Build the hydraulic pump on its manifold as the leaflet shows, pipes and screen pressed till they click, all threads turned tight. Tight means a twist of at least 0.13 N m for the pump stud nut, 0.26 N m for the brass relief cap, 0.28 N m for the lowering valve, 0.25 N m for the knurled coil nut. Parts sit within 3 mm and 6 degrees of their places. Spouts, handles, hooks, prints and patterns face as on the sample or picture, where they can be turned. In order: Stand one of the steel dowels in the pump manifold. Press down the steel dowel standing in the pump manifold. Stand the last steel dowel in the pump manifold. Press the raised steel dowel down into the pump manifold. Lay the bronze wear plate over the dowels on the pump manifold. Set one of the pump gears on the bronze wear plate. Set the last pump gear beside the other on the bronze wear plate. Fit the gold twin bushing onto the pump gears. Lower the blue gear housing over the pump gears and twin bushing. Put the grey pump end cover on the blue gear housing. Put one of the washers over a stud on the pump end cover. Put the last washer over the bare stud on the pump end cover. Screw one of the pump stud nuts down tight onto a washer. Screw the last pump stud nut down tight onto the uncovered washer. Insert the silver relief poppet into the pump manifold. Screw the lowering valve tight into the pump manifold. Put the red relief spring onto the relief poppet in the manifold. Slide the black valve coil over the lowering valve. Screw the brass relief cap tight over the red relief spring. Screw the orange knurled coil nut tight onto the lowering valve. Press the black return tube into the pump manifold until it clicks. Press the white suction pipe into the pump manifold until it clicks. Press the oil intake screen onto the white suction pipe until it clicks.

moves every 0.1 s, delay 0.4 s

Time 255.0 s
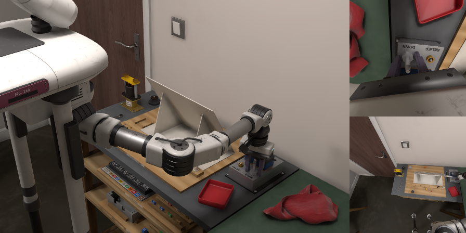C530 R567740566500600500411500545036e498681508

R500500500500445500500
R500500500500445500500
R500500500500445500500
R500500500500445500500
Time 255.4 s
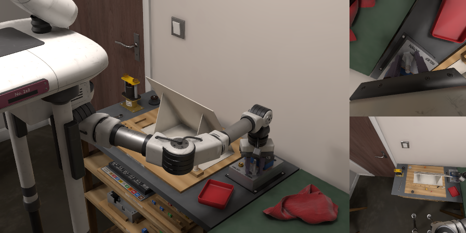C530 R567740566500600500403500477036e498679508

R500500500500445500500
R500500500501445500500
R500500500501445500500
R500500500500445500500
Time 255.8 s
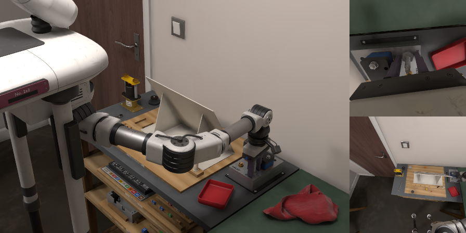C530 R567740566500600500452500412036e498678508

R500500500500445499500
R500500500500445500500e499501499
R500500500500445500500
R500500500500444500500
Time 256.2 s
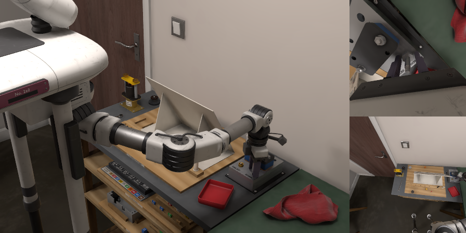C530 R567740566500600500533500405036e498677508

R500499500500444500500
R500500500500445500500
R500500500500445500500
R500500500500445500500
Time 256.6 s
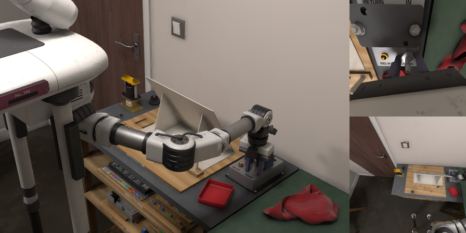C530 R567740566500600500592500461036e498677508

R500500500501445500500
R500500500501445500500
R500500500500446500500
R500500500500451500500
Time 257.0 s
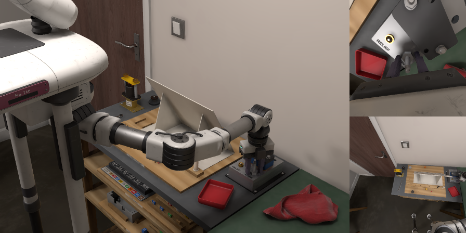C530 R567740566500600500591500542036e498676508

R500500500500458500464
R500500500500475500500
R500500500500491500500
hold
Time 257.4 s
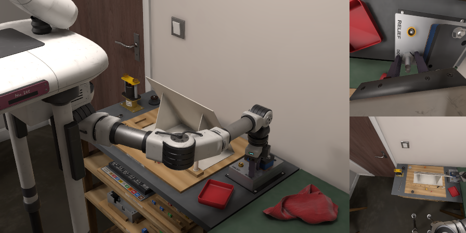C530 R567740566500600500531500595036e498676508

hold
hold
hold
hold
